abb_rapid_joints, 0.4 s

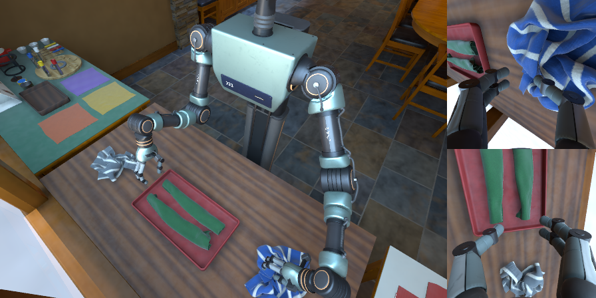R joints 14 -3 109 9 -106 3, 525 -174 933, 27 20 -94, 96 -1 28, 60, tips 0 -39 146, 12 38 147, -12 38 147. L joints 22 37 63 66 -95 -108, 511 407 860, 6 -54 -84, 8 84 -53, 40, tips 0 29 145, 12 -28 147, -12 -28 146. Torso joints 762. Base. Camera 726 361 1724, -49 -38 -78, -61 79 0
T_ROB_R: MoveAbsJ [14.1,-3.3,108.6,8.9,-106.3,3.2], vmax, fine, tool0;
T_ROB_R: g_MoveTo 59.6;
T_ROB_R: Set_thumb [0.0,-38.9,145.5];
T_ROB_R: Set_index [11.5,37.7,146.5];
T_ROB_R: Set_middle [-11.5,37.8,146.6];
T_ROB_L: MoveAbsJ [22.2,36.7,63.0,65.8,-94.7,-107.7], vmax, fine, tool0;
T_ROB_L: g_MoveTo 40.1;
T_ROB_L: Set_thumb [0.0,29.3,145.3];
T_ROB_L: Set_index [11.5,-28.0,146.6];
T_ROB_L: Set_middle [-11.5,-27.9,146.5];
Set_torso [761.7];
Set_base [0.0,0.0,0.0];

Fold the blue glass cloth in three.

T_ROB_R: g_MoveTo 59.7;
T_ROB_R: Set_thumb [0.0,-39.2,145.5];
T_ROB_R: Set_index [11.5,37.3,146.5];
T_ROB_R: Set_middle [-11.5,37.4,146.6];
T_ROB_L: MoveAbsJ [23.2,31.4,69.5,52.2,-91.3,-108.9], vmax, fine, tool0;
T_ROB_L: g_MoveTo 39.6;
T_ROB_L: Set_thumb [0.0,29.3,145.2];
T_ROB_L: Set_index [11.5,-28.3,146.6];
T_ROB_L: Set_middle [-11.5,-28.3,146.5];
Set_base [0.2,0.0,0.0];
